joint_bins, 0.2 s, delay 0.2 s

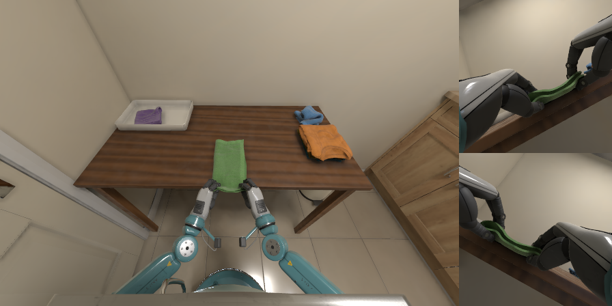R joints -2 18 -41 98 -111 -29 132, 445 -52 811, 76 36 -53, 57 0 82, 2, tips 16 39 124, 22 54 126, 5 57 124. L joints -1 19 -44 98 -108 -32 129, 442 48 811, 77 -36 -54, -57 0 -82, 2, tips 16 -40 123, 21 -57 125, 4 -57 125. Torso joints 300. Base. Head 0 49. Camera 149 0 1352, 66 0 -75, 0 -100 0

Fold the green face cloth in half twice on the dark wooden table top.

116 110 151 142 169 156 74 0 128 128 128 128 128 128 128 128 128 119 117 146 142 168 151 81 0 128 128 128 128 128 128 128 128 128 128 128 128 128 128 128
